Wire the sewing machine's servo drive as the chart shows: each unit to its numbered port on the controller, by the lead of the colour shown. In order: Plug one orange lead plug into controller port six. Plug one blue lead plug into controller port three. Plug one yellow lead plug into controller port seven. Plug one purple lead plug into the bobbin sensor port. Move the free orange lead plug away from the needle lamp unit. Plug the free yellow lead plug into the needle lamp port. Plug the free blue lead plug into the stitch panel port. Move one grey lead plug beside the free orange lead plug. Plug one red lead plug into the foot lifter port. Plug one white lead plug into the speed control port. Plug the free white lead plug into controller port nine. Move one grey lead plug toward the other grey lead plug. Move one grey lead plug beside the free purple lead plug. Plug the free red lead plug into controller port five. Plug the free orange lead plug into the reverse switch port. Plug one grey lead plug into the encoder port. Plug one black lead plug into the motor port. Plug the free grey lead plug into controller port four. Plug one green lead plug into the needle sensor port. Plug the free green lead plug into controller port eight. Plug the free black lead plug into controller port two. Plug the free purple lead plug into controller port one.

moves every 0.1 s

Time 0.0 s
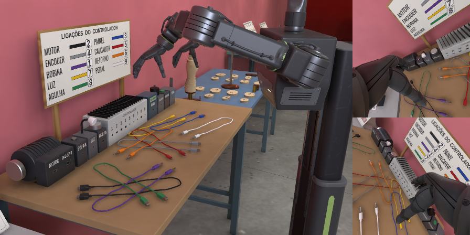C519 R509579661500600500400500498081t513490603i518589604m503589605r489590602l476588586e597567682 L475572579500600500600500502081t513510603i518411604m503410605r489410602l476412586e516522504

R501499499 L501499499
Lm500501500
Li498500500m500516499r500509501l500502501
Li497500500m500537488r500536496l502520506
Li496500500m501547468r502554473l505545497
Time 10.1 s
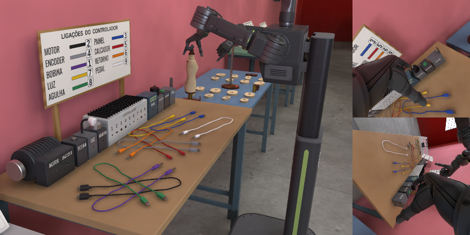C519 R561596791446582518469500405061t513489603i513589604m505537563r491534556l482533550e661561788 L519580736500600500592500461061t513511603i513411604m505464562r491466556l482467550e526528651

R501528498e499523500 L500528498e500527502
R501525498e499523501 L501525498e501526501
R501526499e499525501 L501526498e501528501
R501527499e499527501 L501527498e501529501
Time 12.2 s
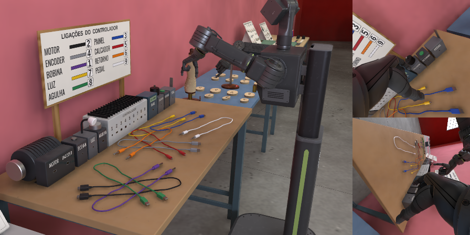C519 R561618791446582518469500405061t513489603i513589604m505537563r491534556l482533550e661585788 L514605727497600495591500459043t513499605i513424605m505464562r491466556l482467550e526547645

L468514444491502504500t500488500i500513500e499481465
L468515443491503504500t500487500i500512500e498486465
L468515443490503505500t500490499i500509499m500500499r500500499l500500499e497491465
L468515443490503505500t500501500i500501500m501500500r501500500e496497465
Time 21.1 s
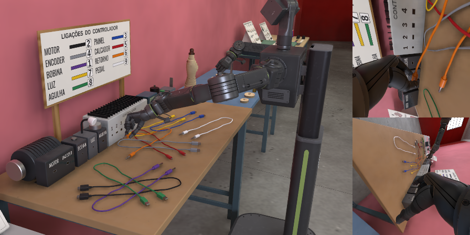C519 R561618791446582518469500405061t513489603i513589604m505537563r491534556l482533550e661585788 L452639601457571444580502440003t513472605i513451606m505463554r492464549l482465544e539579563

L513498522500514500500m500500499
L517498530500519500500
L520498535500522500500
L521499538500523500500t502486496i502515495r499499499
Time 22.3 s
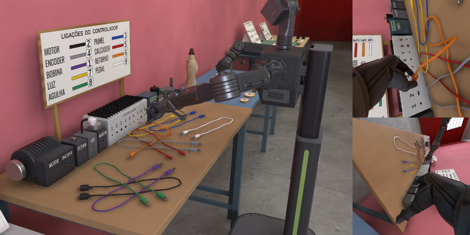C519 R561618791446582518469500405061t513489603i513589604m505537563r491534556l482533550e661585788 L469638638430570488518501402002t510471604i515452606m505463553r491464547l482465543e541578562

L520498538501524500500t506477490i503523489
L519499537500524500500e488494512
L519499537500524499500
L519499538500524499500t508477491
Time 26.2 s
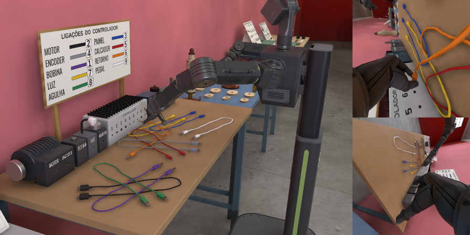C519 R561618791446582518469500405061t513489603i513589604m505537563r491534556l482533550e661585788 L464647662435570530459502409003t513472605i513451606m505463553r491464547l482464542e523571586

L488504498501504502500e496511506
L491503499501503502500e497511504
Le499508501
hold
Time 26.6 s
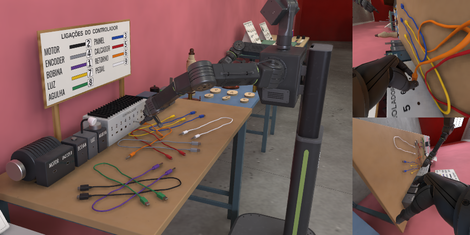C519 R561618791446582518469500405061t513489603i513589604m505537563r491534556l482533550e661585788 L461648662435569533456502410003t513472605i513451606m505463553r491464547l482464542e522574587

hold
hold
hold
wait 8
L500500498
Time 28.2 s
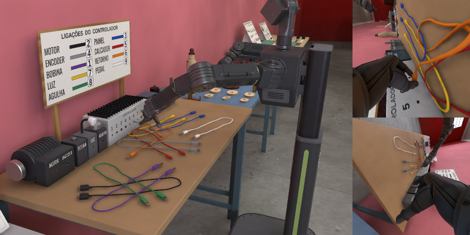C519 R561618791446582518469500405061t513489603i513589604m505537563r491534556l482533550e661585788 L460648662435568533456502410003t513472605i513451606m505463553r491464547l482464542e522575587

L496499501
hold
Lt500487496
L500499500
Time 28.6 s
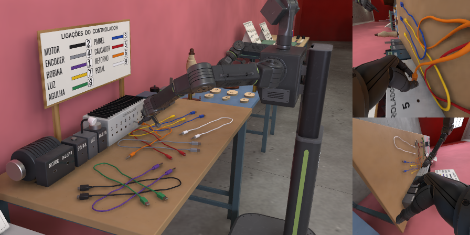C519 R561618791446582518469500405061t513489603i513589604m505537563r491534556l482533550e661584788 L459648662435568533456502410003t512472605i513451606m505463553r491464547l482464542e522576587

hold
hold
hold
hold
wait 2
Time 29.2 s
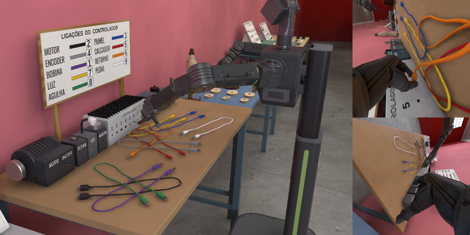C519 R561618791446582518469500405061t513489603i513589604m505537563r491534556l482533550e661584788 L459648662435568533456502410003t511472605i513451606m505463553r491464547l482464542e522576587

hold
hold
hold
hold
Lt503488496
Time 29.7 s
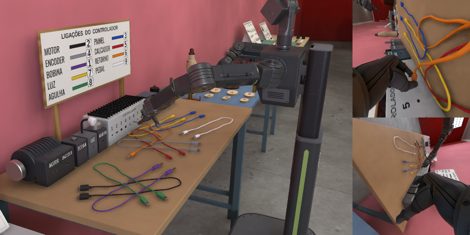C519 R561618791446582518469500405061t513489603i513589604m505537563r491534556l482533550e661584788 L459648662435568533456502410003t511472605i513451606m505463553r491464547l482464542e522576587

Lt503486496i502513496
L501500501t504483494i503516494l500501501
L501501503t503482494i503517494
L498500504
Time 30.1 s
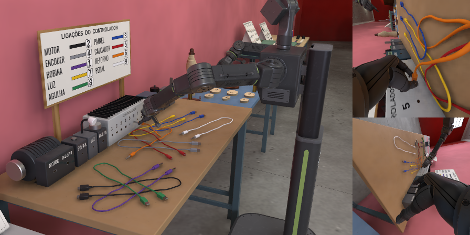C519 R561618791446582518469500405061t513489603i513589604m505537563r491534556l482533550e661584788 L459648663435568533456502410002t512472605i514451606m505463553r491464547l481465543e522576587

L495500504
L493500504
L493500504
L493499504
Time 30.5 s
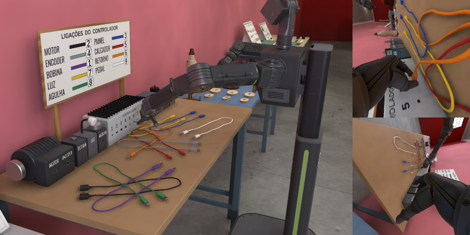C519 R561618791446582518469500405061t513489603i513589604m505537563r491534556l482533550e661584788 L457648664435569533456502410002t513472605i513451606m505463553r491464547l481465543e521577590

L491499504t501480492i503520491
L489500504t501476490i504523489
L489500504t501473488i504526487e496507508
L490500504t502470486i504529484
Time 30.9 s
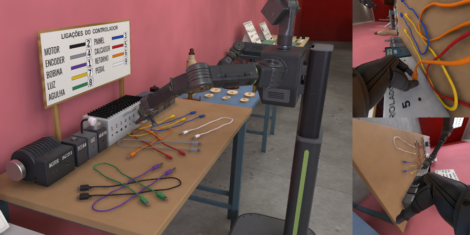C519 R561618791445582518469500405061t513489603i513589604m505537563r491534556l482533550e661584788 L455648665435569533456502410002t514472605i514452606m505463553r491464547l481465543e520577592

L488501505t502468483i505531482
Lt502467482i506532480
hold
hold
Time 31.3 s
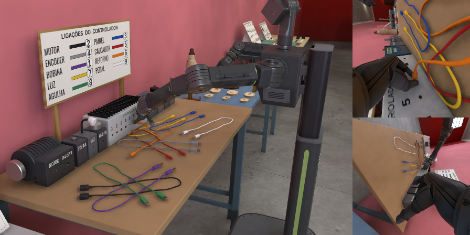C519 R561618791445582518469500405061t513489603i513589604m505537563r491534556l482533550e661584788 L452648666435569533456502410002t515471604i514452606m505463553r491464547l481465543e519579594

hold
L496500503
L495500504
L493500503
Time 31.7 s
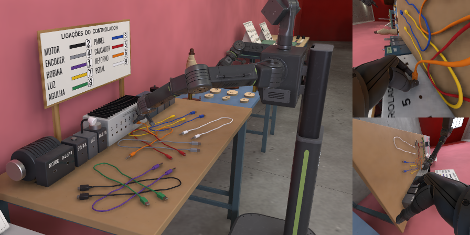C519 R561618790445582518469500405061t513489603i513589604m505537563r491534556l482533550e661584788 L452648666435569533456502410002t515472604i514453606m505463553r491464547l481465543e519579594

L493500501
hold
L494501502
Lt500467483i506532481
Lt501467483i506532480
hold
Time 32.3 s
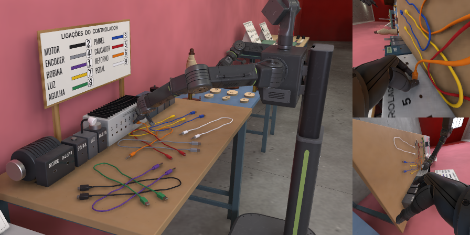C519 R561618790445582518469500405061t513489603i513589604m505537563r491534556l482533550e661584788 L452648666435569533456502410002t516472604i514452606m505463553r491464547l481465543e519579595

hold
L499501500
L503501499
L504501498
hold
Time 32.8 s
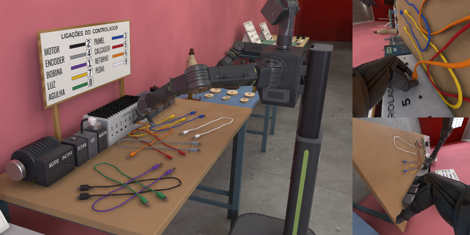C519 R561618791446582518469500405061t513489603i513589604m505537563r491534556l482533550e661584788 L452648666435569533456502410002t514472604i514452606m505463553r491464547l481465543e519579594

L502500499500501500500
hold
hold
Lt504466483
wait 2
Lt502482493i503518492
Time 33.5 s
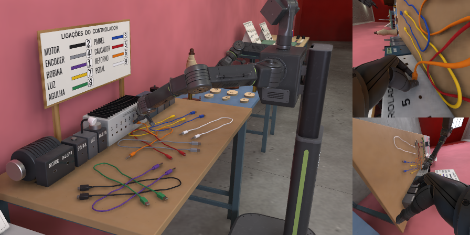C519 R561618791446582518469500405061t513489603i513589604m505537563r491534556l482533550e661585788 L452648666435569533456502410002t514472605i514452606m505463553r491464547l481465543e519578593

Lt500500499i500501500
Lt500501500i499499500
L502500499t500501500i499498500
Lt500501500
Lt501501500i500498500
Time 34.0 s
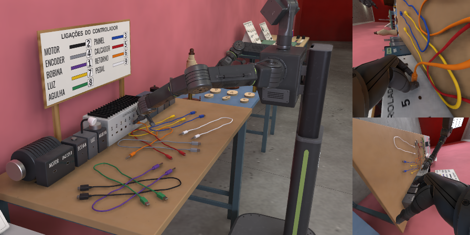C519 R561618791446582518469500405061t513489603i513589604m505537563r491534556l482533550e661585788 L453648666435569533456502410006t513475605i514450606m505463553r491464547l481465543e519579593

Lt500507499i499492499m500500503r500502502l500500501
Lt500508500i499490500r500501502l501502504
Lt499505500i499492500m500501507r501502505l500501503
Lr500500504
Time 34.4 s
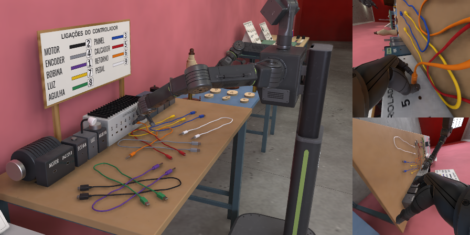C519 R561618791446582518469500405061t513489603i513589604m505537563r491534556l482533550e661585788 L453648666435569533456502410017t513482604i513441606m506463557r491465550l482467546e519579593

Lm500500505r500500503l500500501
Lm500500502r500500502l501500501
L502497499m500500502r500500502l501500501
L504493498l501500501
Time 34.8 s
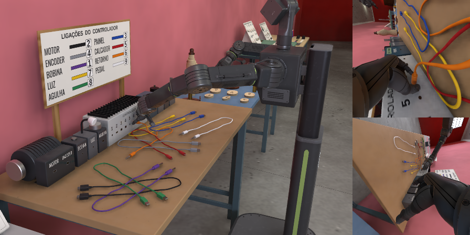C519 R561618791446582518469500405061t513489603i513589604m505537563r491534556l482533550e661585788 L453648666435569533456502410018t513482605i513440606m506464561r492466553l482467547e519578593

L508486496r500500502l500500501
L515478493l500500501
L525470489l500500501e515478471
L536463484r500501501l500500501e521475462
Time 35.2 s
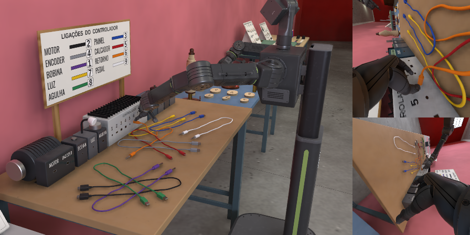C519 R561618791446582518469500405061t513489603i513589604m505537563r491534556l482533550e661585788 L457642664435568533456502410017t513482605i513440606m506464562r492466555l482467548e522573588

L543461479l500500501e527475457
L545461473499500499500e532477455
L542465465498501497500e536483455
L537471455497501494500e540493454
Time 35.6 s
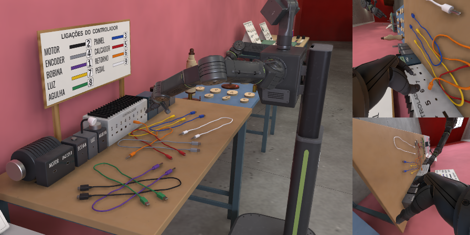C519 R561618791445582518469500405061t513489603i513589604m505537563r491534556l482533550e661585788 L470630656435569533456501410017t513482605i513440606m506464562r492467556l482467549e532566573

L532477447496502492500l501500501e543509453
L529482442495502491500e546523454
L527484439494502491500e545537458
L527485438494501491500
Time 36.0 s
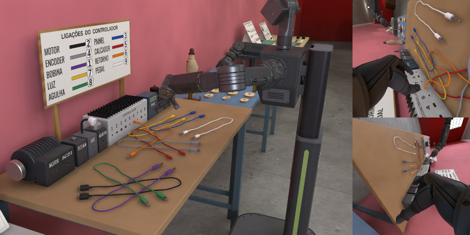C519 R561618791446582518469500405061t513489603i513589604m505537563r491534556l482533550e661585788 L481623639442575531454501411017t513482605i513440606m506464562r492467556l482467550e547571557

L523486442494501492500
Re499499501 L519488452495500493500e531528483
L513492467496500495500e519516490
L508496481e510506495
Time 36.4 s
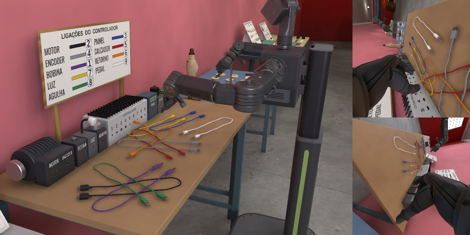C519 R561618791446582518469500405061t513489603i513589604m505537563r491534556l482533550e661585788 L488619623448581528453500412017t513482605i513440606m506464562r492467556l482467550e559583550

hold
hold
hold
hold
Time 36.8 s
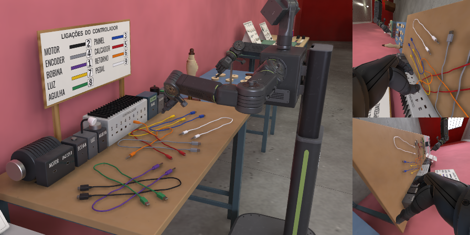C519 R561618791446582518469500405061t513489603i513589604m505537563r491534556l482533550e661585788 L489618620449582527453500412017t513482605i513440606m506464562r492467556l482467550e560583550

hold
B500504500
B500510500
B500518500
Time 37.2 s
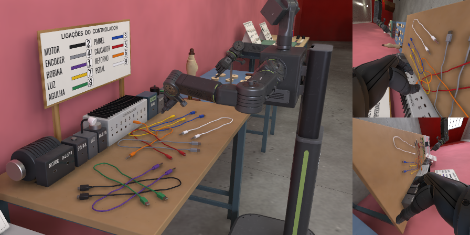C519 R560618789445582518469500405061t513489603i513589604m505537563r491534556l482533550e660585786 L488618619449582526453499411017t513482605i513440606m506464562r492467556l482467550e559583548

B500526500
B500534499
B500540499
B500546500
